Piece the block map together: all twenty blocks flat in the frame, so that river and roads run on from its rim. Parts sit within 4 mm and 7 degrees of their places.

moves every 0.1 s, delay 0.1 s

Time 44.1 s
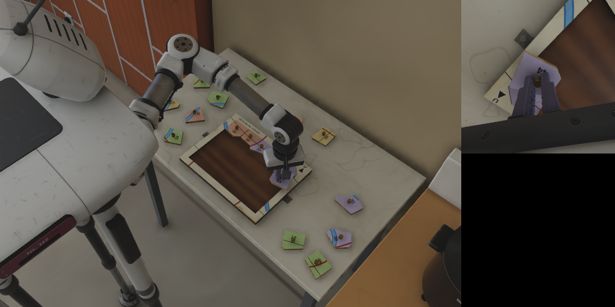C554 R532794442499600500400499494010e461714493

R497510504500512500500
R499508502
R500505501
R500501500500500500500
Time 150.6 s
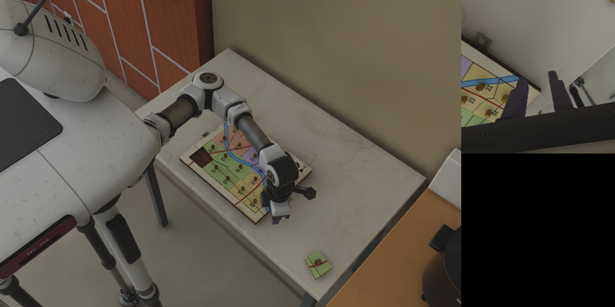C554 R533793399497600500519501402030e489740476

R543500455500491498500
R540501457500491498500
R536503462500492498500e530502460
R527506473500494499500
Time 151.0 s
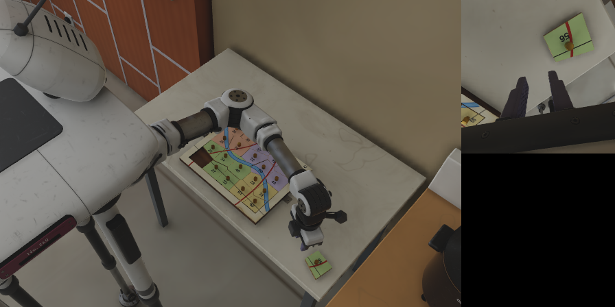C554 R548794382498600501530501405030e505739457

R517510484500497499500
R508511494
R503509499500499499500
R502505501
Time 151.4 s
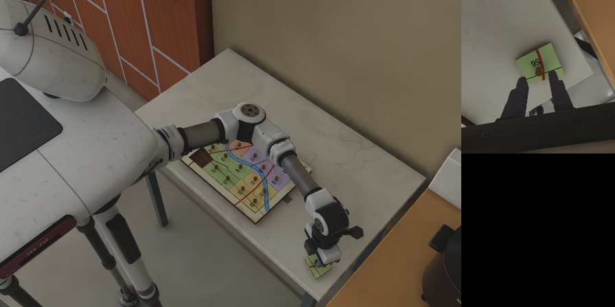C554 R554798376499600501534501406030e508741452

R501501500
hold
hold
R500506500
R500512500
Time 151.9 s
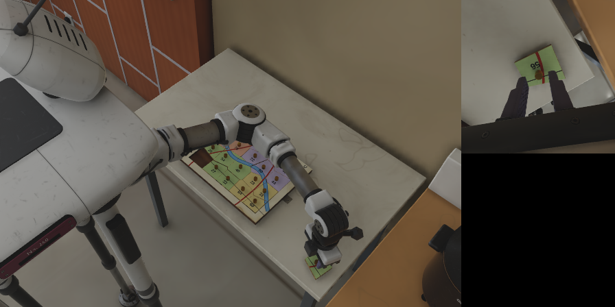C554 R555799376499600501535501406030e508742452

R500512500
R500509500500501500470
R500505500
hold
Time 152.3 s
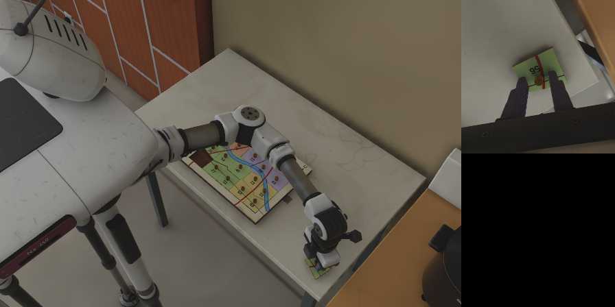C554 R554803376499600501534501406029e508743452

hold
hold
hold
R500499500
R500492500
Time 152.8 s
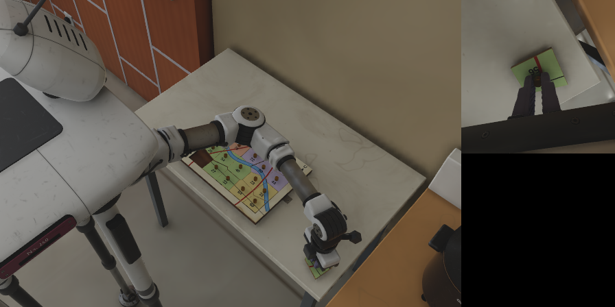C554 R555804376499600501534501406011e508743452

R499484501500501500500
R493478507500507500500
R485476516500516500500
R475483529500527500500
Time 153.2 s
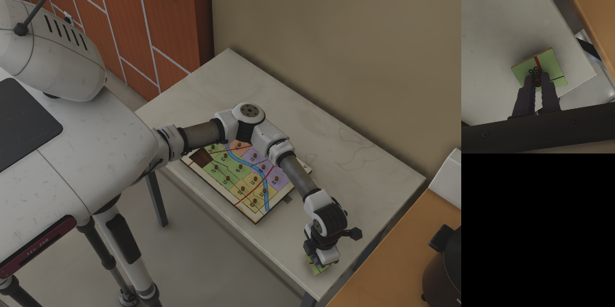C554 R552796378500600501526501404011e506739456

R465492539500536501500
R460498544500541501500e461498546
R459500545500542501500e456498545
R458500546500542501500e453496540
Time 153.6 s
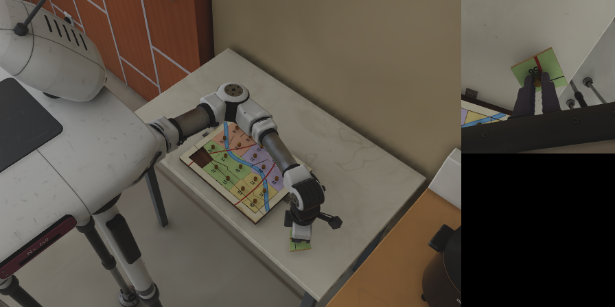C554 R535793397500600500465500406011e490737475

R458500546500542501500e448495538
R458501546500543501500
R459501546500543500500
R458500546500542500500
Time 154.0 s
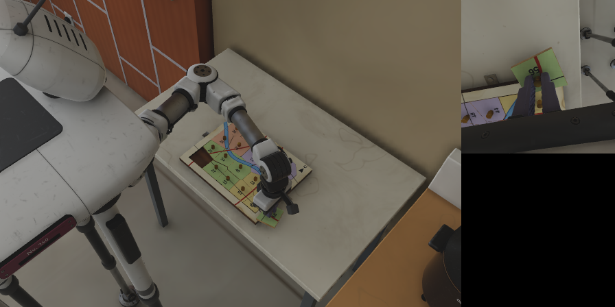C554 R519793415500600500420500440011e466733491

R458500546500542501500
R458500546501542501500e428487515
R459500546501542500500e424489508
R459500546500542500500
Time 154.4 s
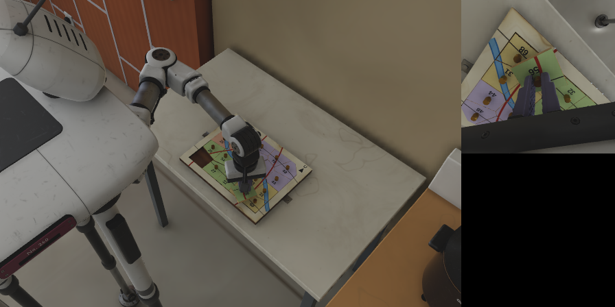C554 R501793435500600500400500499011e433728499

R459500546500542501500
R459500545500542501500
R460501544501541500500
R466502537501535500500
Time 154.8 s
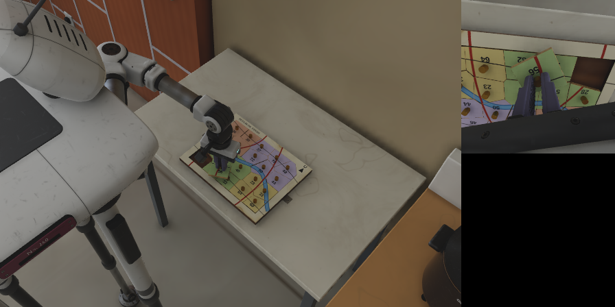C554 R484793454499600499419500558011e400720493

R474504528500527501500e463495483
R484508519500518501500
R491511511500511500500
R496510505501506500500
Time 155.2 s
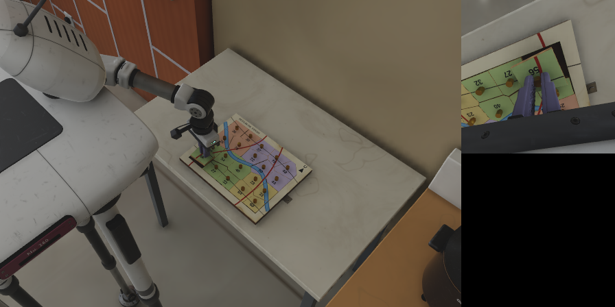C554 R473796466499600499445500584011e388719488

R499508502
R500505500500500500500
hold
hold
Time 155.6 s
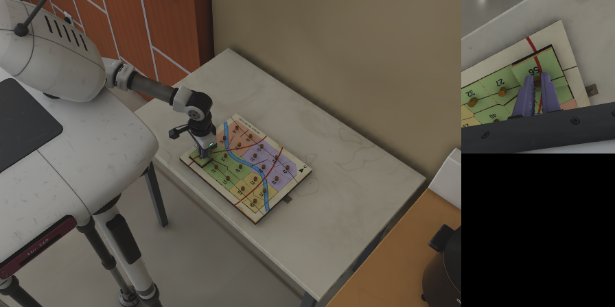C554 R473798466499600499447500585011e388720488

hold
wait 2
R500501500501501500500
R500503500501502500500
R500505500
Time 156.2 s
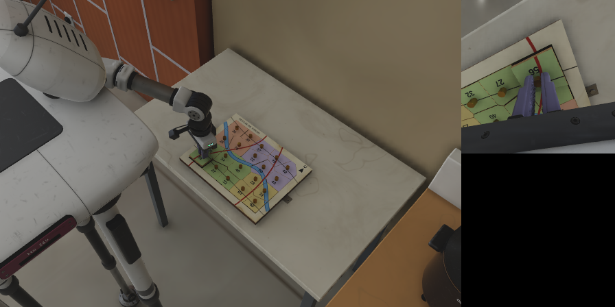C554 R473799466499600500448499585011e388720488

R500506500
R499505500
R499503499
R499502499
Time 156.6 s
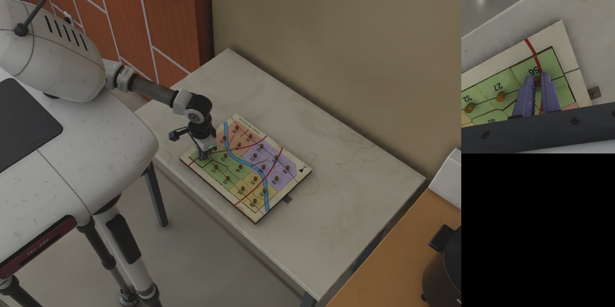C554 R473801466499600500448499586011e388721488

R500501500500500500519
hold
R500500500
hold
hold
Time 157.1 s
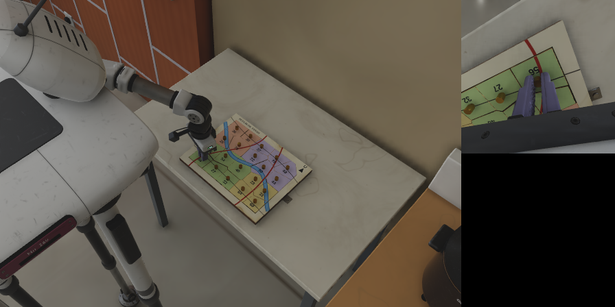C554 R473801466499600500448499586016e388722488

hold
hold
hold
R500492500
R500483500500500500540
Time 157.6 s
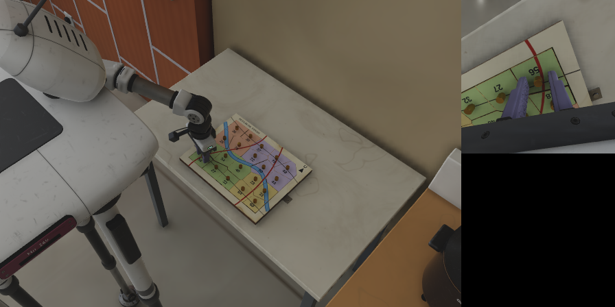C554 R473800466499600500448499586030e388721488

R500474500500500500540
R500467500500500500540
R500459500500500500540e495480495
R500454500500500500540e495479494
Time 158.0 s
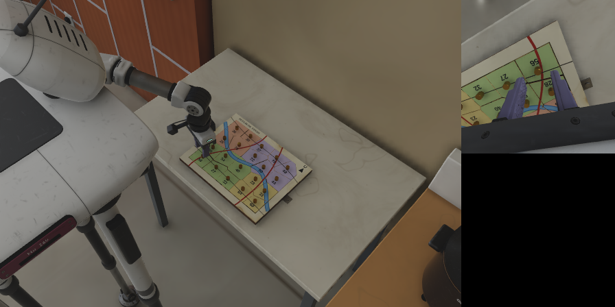C554 R473786466499600501448499586058e386713486

R500453500500500500540
R500456500500500500538
R500465500
R500475500
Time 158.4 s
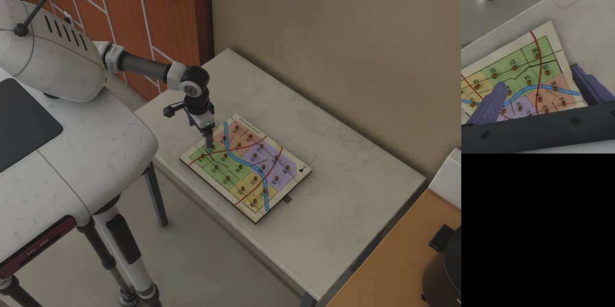C554 R473767466500600501448499586110e385704484

R500487500
hold
hold
hold
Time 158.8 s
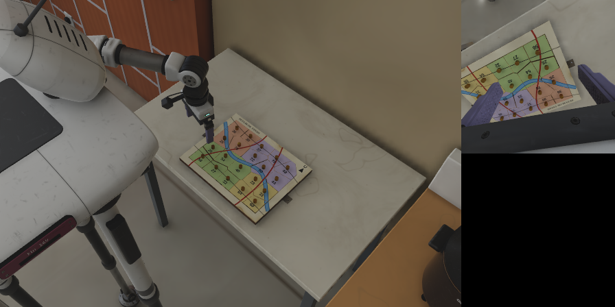C554 R473764466499600501448499586110e385703483

hold
hold
hold
hold
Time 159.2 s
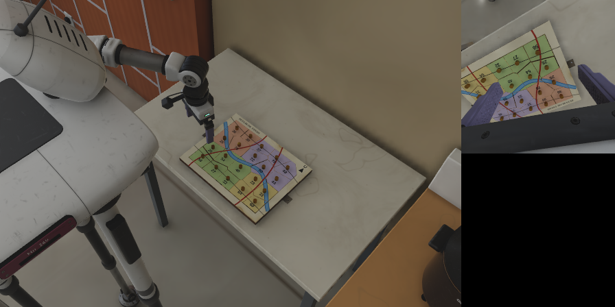C554 R473764466499600501448499586110e385703483

hold
hold
hold
hold
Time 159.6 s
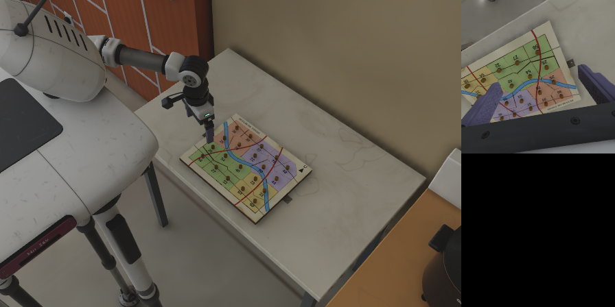C554 R473764466499600501448499586110e385703483

done
